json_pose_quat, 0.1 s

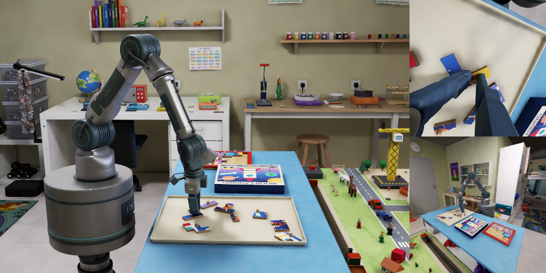R 451 -120 825, -2 27 -96, -4 96 27, 15. Base. Camera 753 -1665 1475, -16 96 -24, 99 17 -1
{"arm": {"position": [0.451, -0.120, 0.825], "rotation": [0.005, 0.022, -0.990, -0.136], "gripper": 0.015}, "base": [0.000, 0.000, 0.000]}

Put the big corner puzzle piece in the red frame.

{"arm": {"gripper": 0.009}}
